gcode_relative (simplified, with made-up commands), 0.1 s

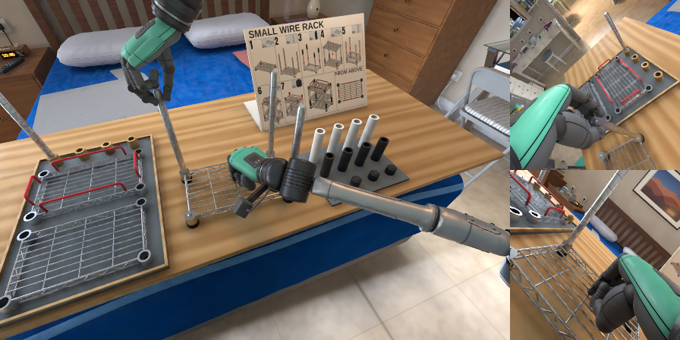R 524 99 233, 28 28 -92, 64 66 40, 0, tips 21 44 80, 17 52 126, 6 44 74, -10 40 66, -22 38 60. L 543 238 445, -1 1 -100, 38 -92 -1, 10, tips 15 -35 125, 24 -63 126, 6 -56 126, -10 -40 66, -21 -39 59. Base. Head 6 39. Camera 142 8 682, 68 8 -73, 10 -100 -1

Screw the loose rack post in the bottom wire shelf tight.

T2 G91 G1 X0.0 Y0.0 Z0.0 A-0.5 B0.2 C-6.6 S0.0
T2 M100 (ring) 0.0 0.0 -1.0
T2 M100 (little) 0.0 0.0 -2.0
